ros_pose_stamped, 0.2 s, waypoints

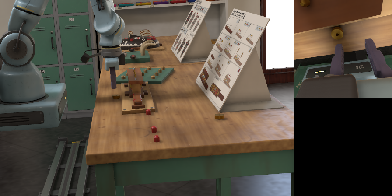R 367 -19 60, 0 0 -100, -1 -100 0, 36. Base. Camera 386 -1626 405, 5 97 -25, 100 -7 -6
pose: {position: {x: 0.3670, y: -0.0186, z: 0.0605}, orientation: {x: -1.000, y: 0.003, z: -0.002, w: 0.000}}
gripper: {position: 0.0363}
base: {forward: 0.0000, left: 0.0000, turn_left: 0.000}

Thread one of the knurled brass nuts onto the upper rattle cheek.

pose: {position: {x: 0.3660, y: 0.0055, z: 0.0645}, orientation: {x: -1.000, y: 0.004, z: -0.001, w: 0.000}}
